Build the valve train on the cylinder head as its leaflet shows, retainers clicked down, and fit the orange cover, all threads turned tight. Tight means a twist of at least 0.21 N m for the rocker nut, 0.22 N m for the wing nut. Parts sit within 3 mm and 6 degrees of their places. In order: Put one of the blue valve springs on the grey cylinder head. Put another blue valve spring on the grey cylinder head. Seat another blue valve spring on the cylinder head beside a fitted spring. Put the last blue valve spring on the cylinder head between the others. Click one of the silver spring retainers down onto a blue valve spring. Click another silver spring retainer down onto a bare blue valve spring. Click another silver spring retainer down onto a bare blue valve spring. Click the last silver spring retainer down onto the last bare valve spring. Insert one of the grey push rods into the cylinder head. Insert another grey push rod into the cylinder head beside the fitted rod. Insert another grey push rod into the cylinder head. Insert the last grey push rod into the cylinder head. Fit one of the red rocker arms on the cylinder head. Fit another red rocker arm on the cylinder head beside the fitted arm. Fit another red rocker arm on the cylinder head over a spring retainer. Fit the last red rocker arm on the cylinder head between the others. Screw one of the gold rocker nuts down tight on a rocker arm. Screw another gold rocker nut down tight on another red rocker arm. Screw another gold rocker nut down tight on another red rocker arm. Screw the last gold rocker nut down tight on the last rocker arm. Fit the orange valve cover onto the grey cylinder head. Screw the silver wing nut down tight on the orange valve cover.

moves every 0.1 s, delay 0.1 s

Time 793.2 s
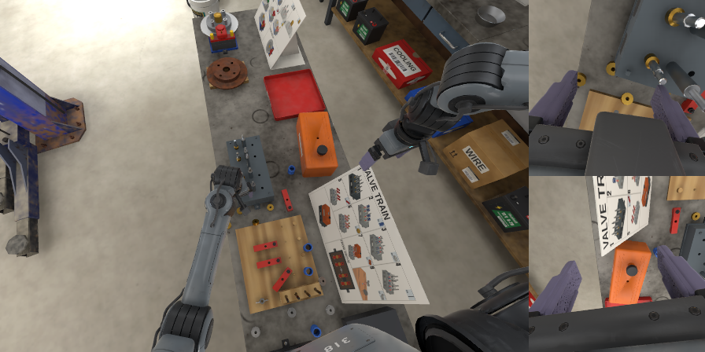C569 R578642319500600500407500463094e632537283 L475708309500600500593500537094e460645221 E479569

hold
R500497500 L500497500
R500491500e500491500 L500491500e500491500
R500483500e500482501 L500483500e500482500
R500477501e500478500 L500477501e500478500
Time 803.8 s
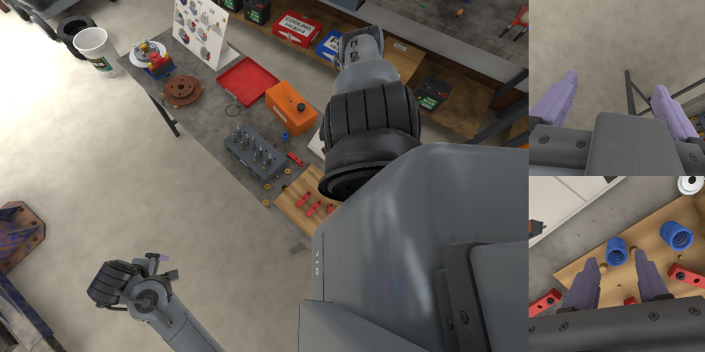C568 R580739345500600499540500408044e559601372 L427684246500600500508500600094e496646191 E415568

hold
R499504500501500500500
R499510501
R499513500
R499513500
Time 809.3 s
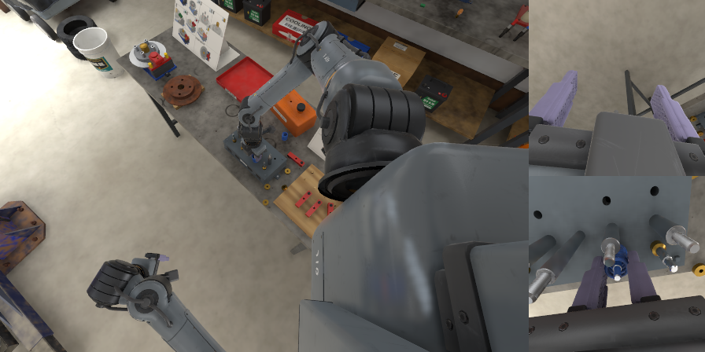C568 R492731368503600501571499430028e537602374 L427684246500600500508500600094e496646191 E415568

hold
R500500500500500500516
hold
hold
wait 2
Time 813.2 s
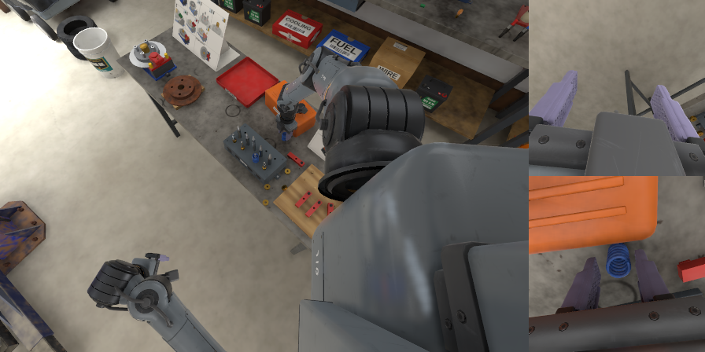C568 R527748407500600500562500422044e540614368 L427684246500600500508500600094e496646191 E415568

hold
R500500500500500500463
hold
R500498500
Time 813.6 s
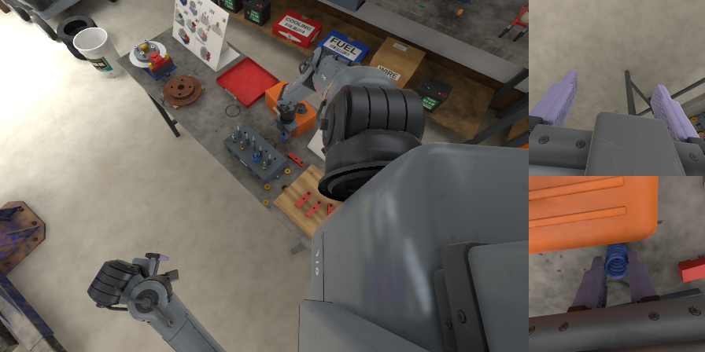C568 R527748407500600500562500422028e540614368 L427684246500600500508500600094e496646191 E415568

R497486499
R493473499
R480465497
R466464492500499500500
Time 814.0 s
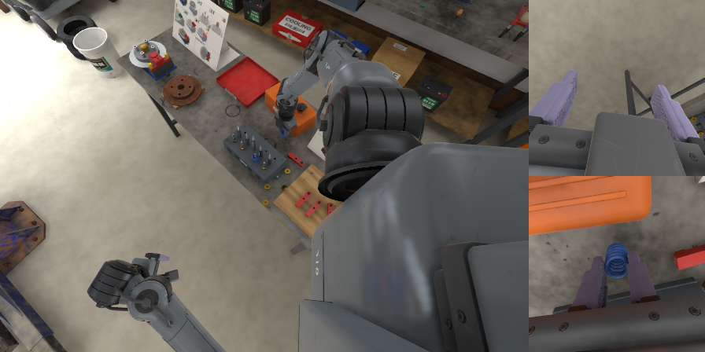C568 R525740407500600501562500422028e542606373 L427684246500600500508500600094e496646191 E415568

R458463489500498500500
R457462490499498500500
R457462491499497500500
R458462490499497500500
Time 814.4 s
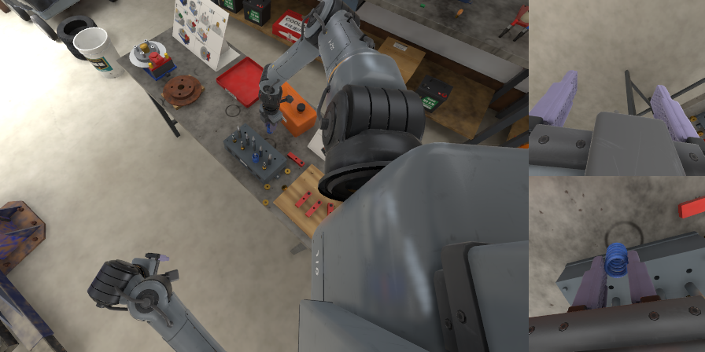C568 R506723402500600501565501424028e540591378 L427684246500600500508500600094e496646191 E415568

R457462489500497500500
R457464490500497500500
R457473490499498500500
R458484490499498500500
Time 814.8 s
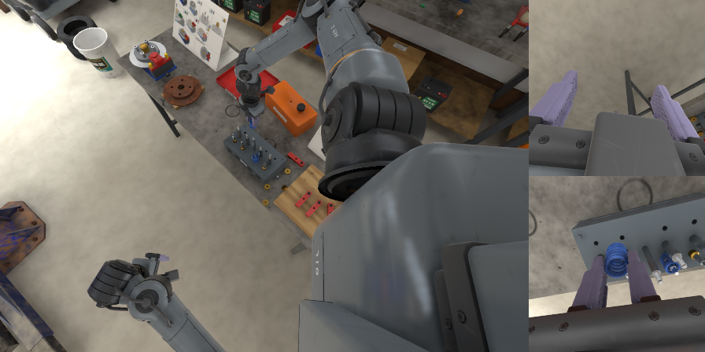C568 R487707398500600501568501427028e537584380 L427684246500600500508500600094e496646191 E415568

R459498489500498500500
R461510490500498500500
R472518493
R483521496
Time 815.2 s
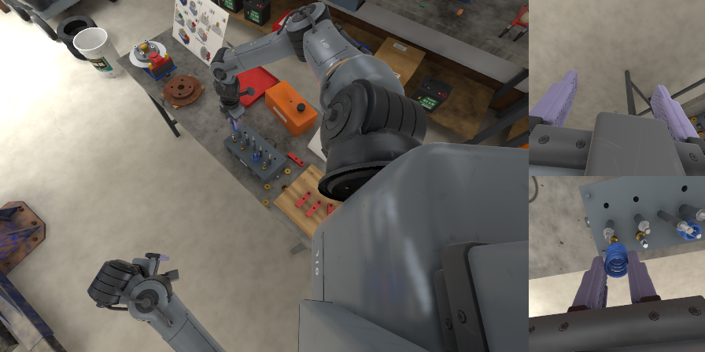C568 R470708393500600500570500429028e529594377 L427684246500600500508500600094e496646191 E415568

R493515499501500500500
R498508500
hold
hold
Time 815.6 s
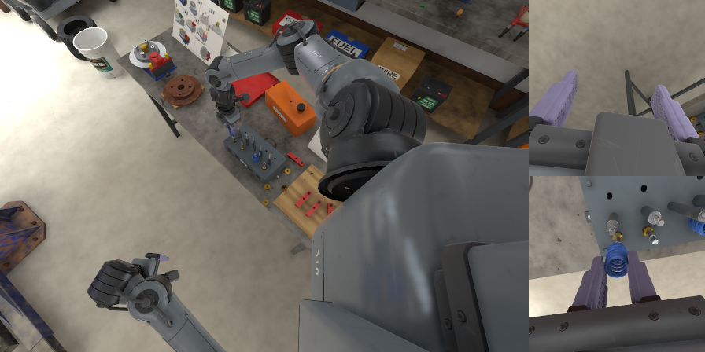C568 R467713393500600500570500429028e524601374 L427684246500600500508500600094e496646191 E415568

hold
R501506500499500501500
R501514500
R500522499499500501500
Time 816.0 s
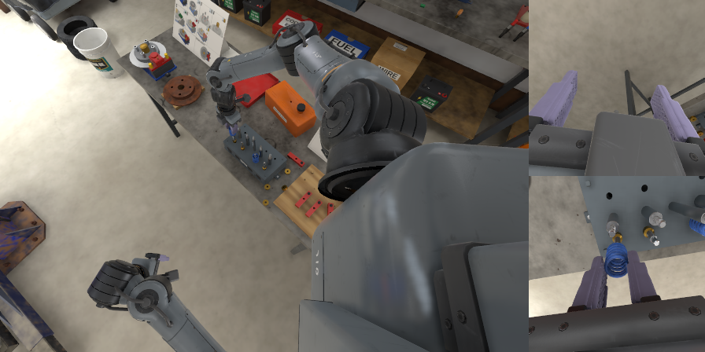C568 R467715393499600500570500429028e524601374 L427684246500600500508500600094e496646191 E415568

R499527499
R500528500
R500525500
R500517501
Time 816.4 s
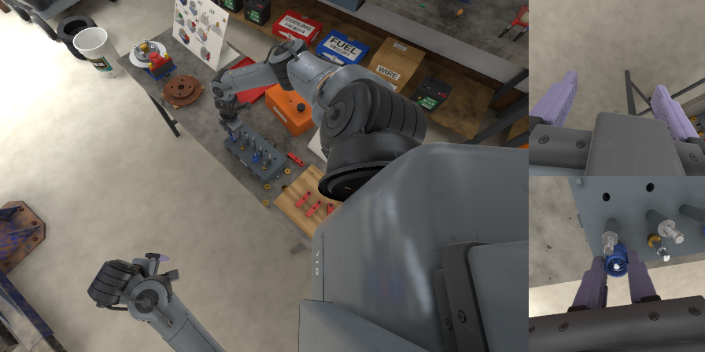C568 R467727393499600499570500429028e520609369 L427684246500600500508500600094e496646191 E415568

R500510501
R500504501
hold
hold
R500500500
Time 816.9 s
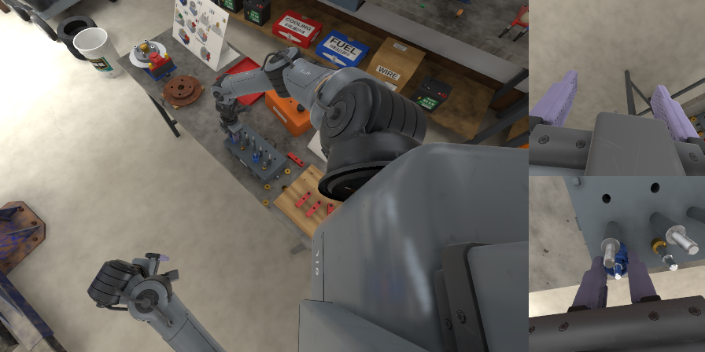C568 R467730393499600499570500429028e517612366 L427685246500600500508500600094e496646191 E415568

hold
hold
hold
R500500500500500500516
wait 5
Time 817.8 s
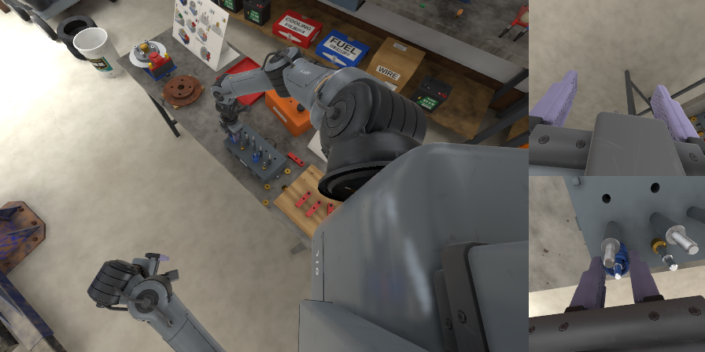C568 R467730393499600499570500429039e517612367 L427684246500600500508500600094e496646191 E415568

R501494499
R505479498
R511465497
R518457493500502500500
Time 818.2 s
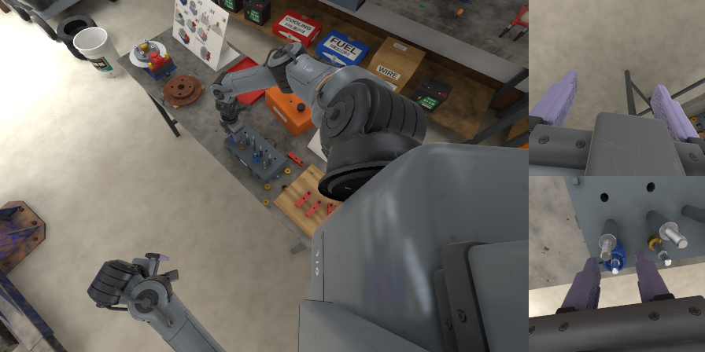C568 R468726392498600499570500429044e521609369 L427684246500600500508500600094e496646191 E415568

R525458487500503500500
R533468483499503500500
R541479478499504500500
R548491474499506499500
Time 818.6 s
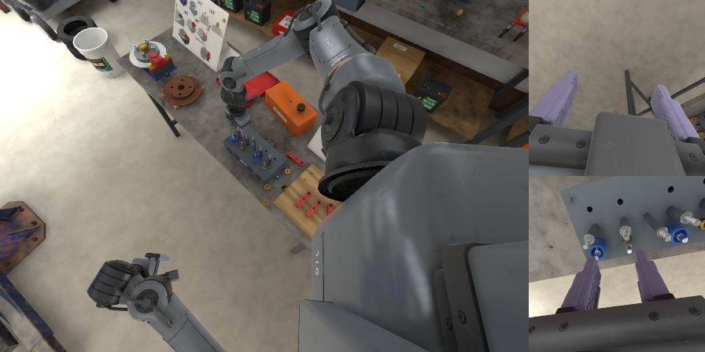C568 R479709387498600500568501426044e535590379 L427684246500600500508500600094e496646191 E415568

R552499472499507499500
R553505471499508500500
R553509472500509500500
R552514473500509500500
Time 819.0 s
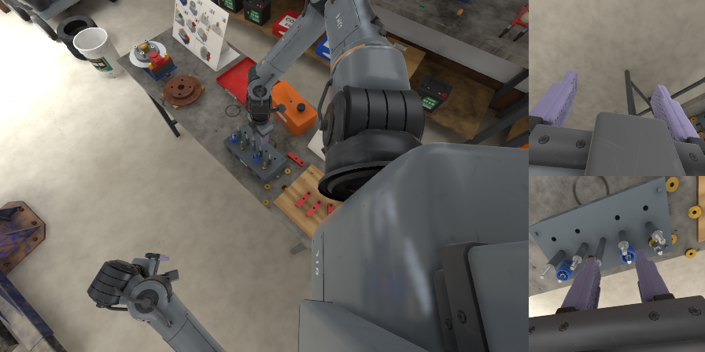C568 R501707375499600500559500420044e541574381 L427684246500600500508500600094e496646191 E415568

R552517473499509500500
R552518473499509500500
R551518473500509500500
R551518473500509499500
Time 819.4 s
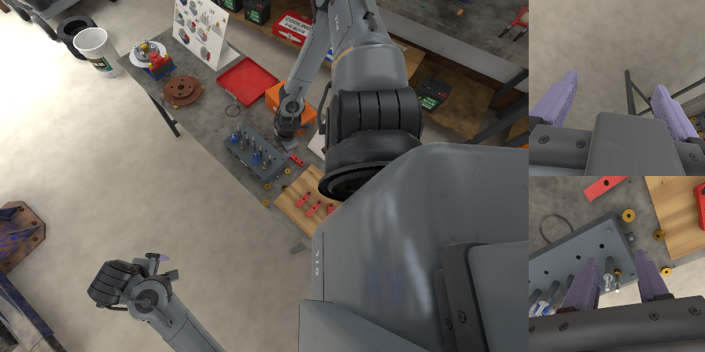C568 R524714363499600499547500412044e542573381 L427684246500600500508500600094e496646191 E415568

R551518472500509499500
R551518473500509500500
R552518473500508500500
R552518473500508500500
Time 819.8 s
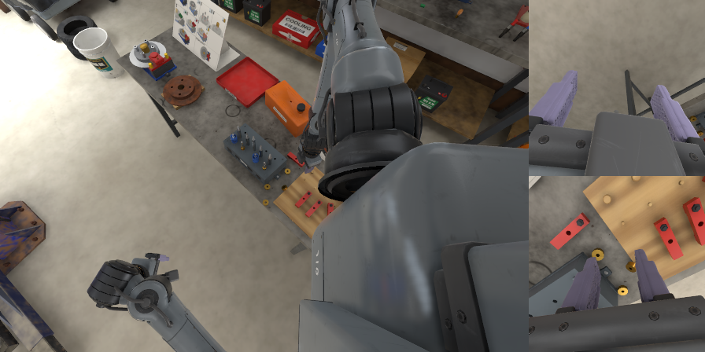C568 R547723351500600500534500406044e547582380 L427684246500600500508500600094e496646191 E415568

R551518473500508500500
R551518474501507500500
R550518473501506500500e522531484
R549517474500506500500
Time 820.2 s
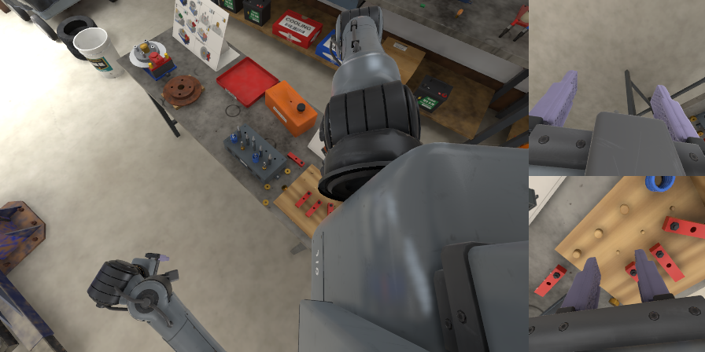C568 R570731339500600500523500403044e557595375 L427684246500600500508500600094e496646191 E415568

R541517478500505500500
R532516483
R519514489500501500500
R508507496
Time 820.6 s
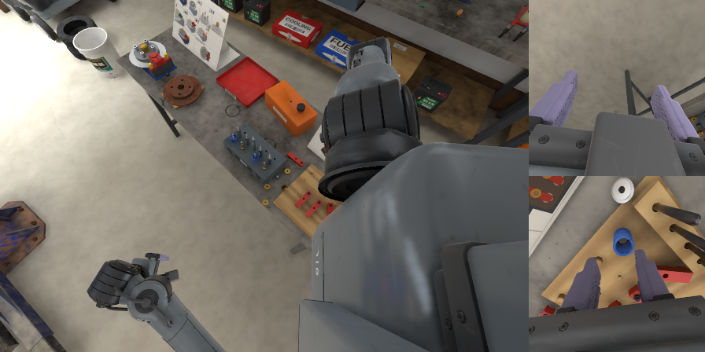C568 R589739329500600500516500401044e566607367 L427684246500600500508500600094e496646191 E415568

hold
hold
hold
hold
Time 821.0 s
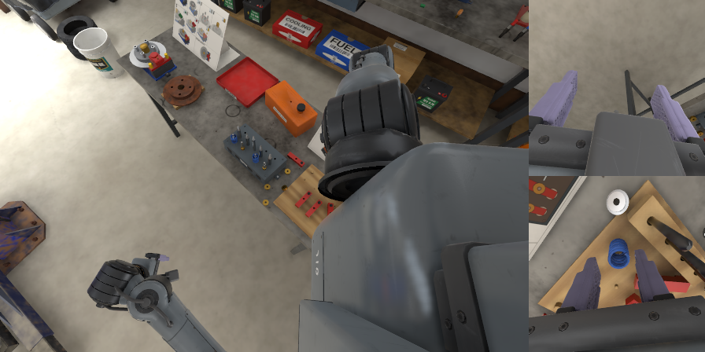C568 R591740328500600500515500401044e568609365 L427684246500600500508500600094e496646191 E415568

hold
hold
R499500500
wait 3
R500505499500501500500
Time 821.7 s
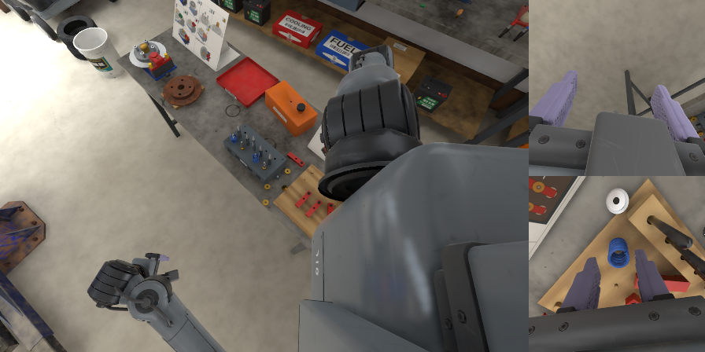C568 R591740328500600500516500401044e567609365 L427684246500600500508500600094e496646191 E415568

R499510499
R499512498
R500511499
R500507500
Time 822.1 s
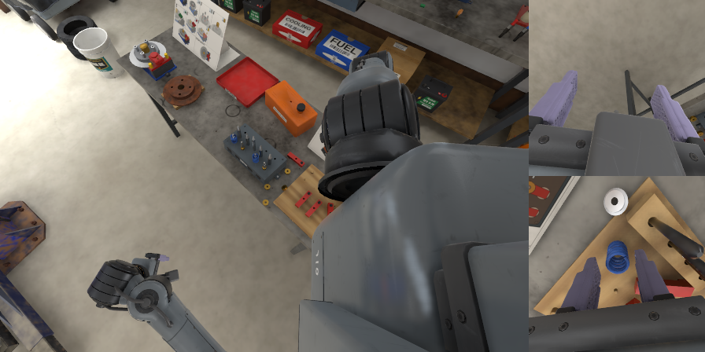C568 R591745327500600500515500401044e568611363 L427684246500600500508500600094e496646191 E415568

R500504500
R500502500
R500501500
hold
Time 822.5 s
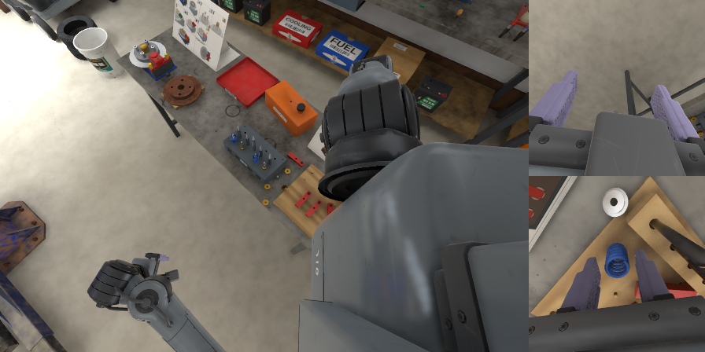C568 R591746327500600500515500401044e568613362 L427684246500600500508500600094e496646191 E415568

hold
R500500500500500499460
R500500500500500499460
R500500500500500500460
hold
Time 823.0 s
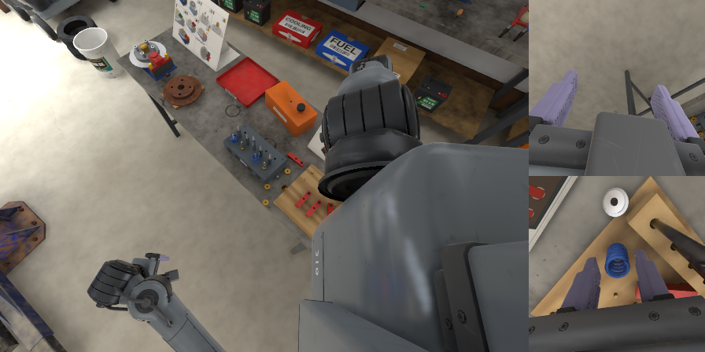C568 R590746327501600500515500401044e568613362 L427684246500600500508500600094e496646191 E415568

hold
R500500500500500500467
hold
hold
R498493500
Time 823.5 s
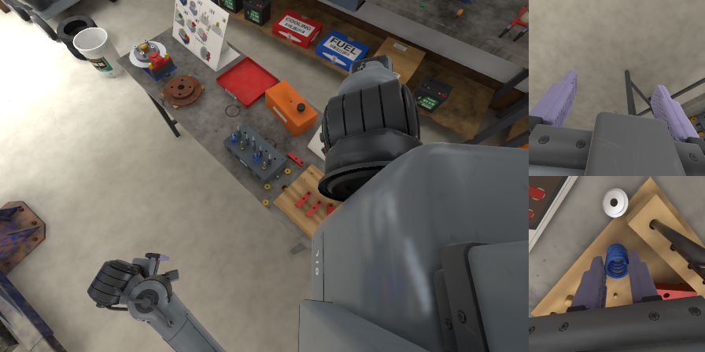C568 R591746327501600500515500401030e568613362 L427684246500600500508500600094e496646191 E415568

R494480500
R482473501500498500500
R463473501500495501500
R449476501500493501500
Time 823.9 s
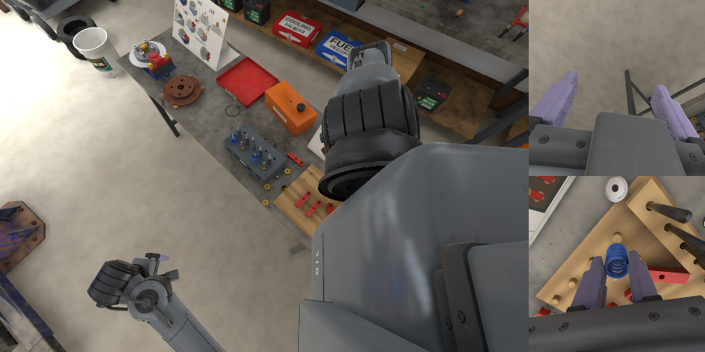C568 R585737327501600500517500401030e566607367 L427684246500600500508500600094e496646191 E415568

R445477503500491500500
R444477507500489500500
R444478510499488500500
R447480515499488500500
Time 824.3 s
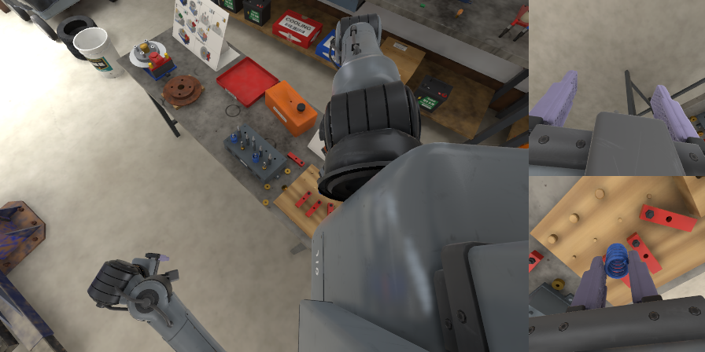C568 R560727330500600500532500405030e556596375 L427684246500600500508500600094e496646191 E415568

R451482524500488500500
R453485530500488500500
R452486531500488500500
R449486528500488500500
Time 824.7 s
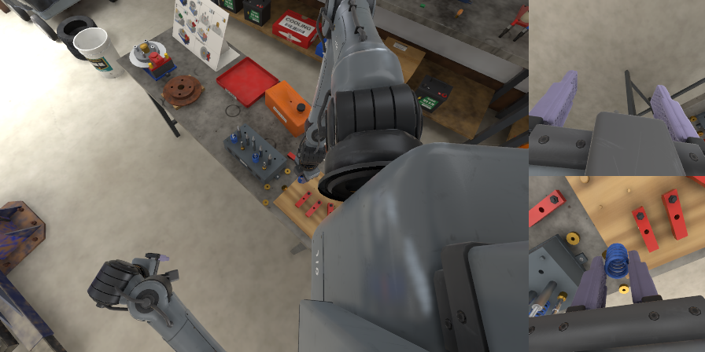C568 R538719341500600500549500413030e547584379 L427684246500600500508500600094e496646191 E415568

R446487525500488500500
R446488523500488500500
R447488521500488499500
R456492518500491499500
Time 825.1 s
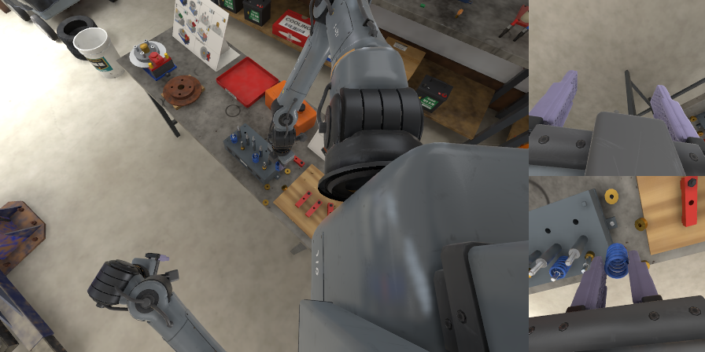C568 R514713352500600500565500424030e542579381 L427684246500600500508500600094e496646191 E415568

R469500516500494500500
R483506511
R493506505
R499504501
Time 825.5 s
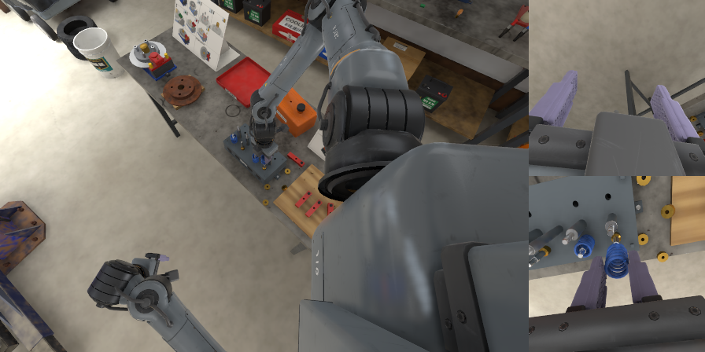C568 R502713358500600500570500429030e541583380 L427684246500600500508500600094e496646191 E415568

hold
hold
R500499500500499500500
hold
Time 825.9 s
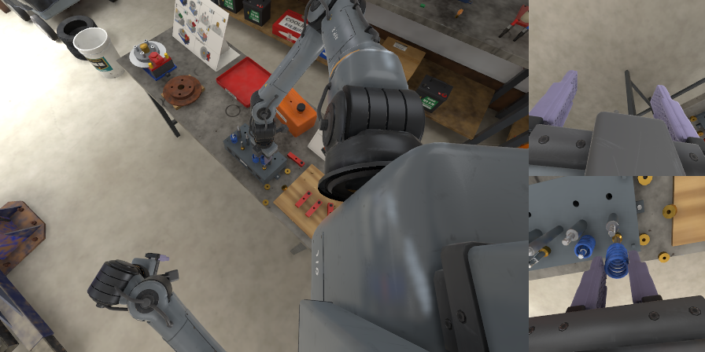C568 R502714358500600500570500429030e541584380 L427684246500600500508500600094e496646191 E415568

R500500500
R501503500
R501509500499500502500
R501516499
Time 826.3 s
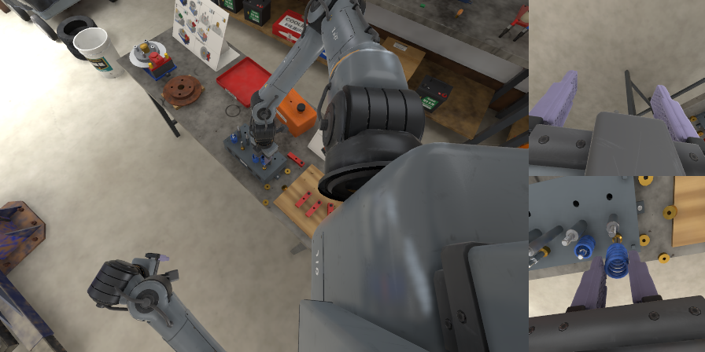C568 R502715358500600500571500429030e541584380 L427684246500600500508500600094e496646191 E415568

R500524499
R499528499
R500527500
R500521501e496516495
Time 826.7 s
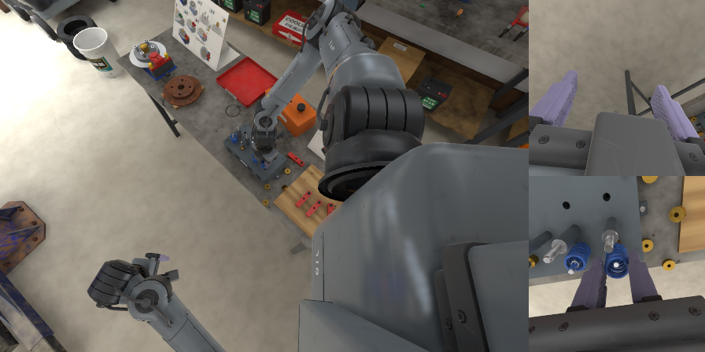C568 R502726357499600499571500429030e541592378 L427684246500600500508500600094e496646191 E415568

R499514500
R499507500
hold
hold
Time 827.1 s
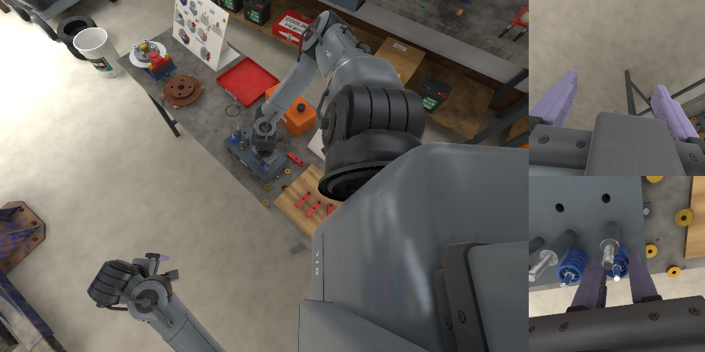C568 R502731358499600499571500429030e540598376 L427684246500600500508500600094e496646191 E415568

R500500500
hold
hold
hold
R500500500500500500514
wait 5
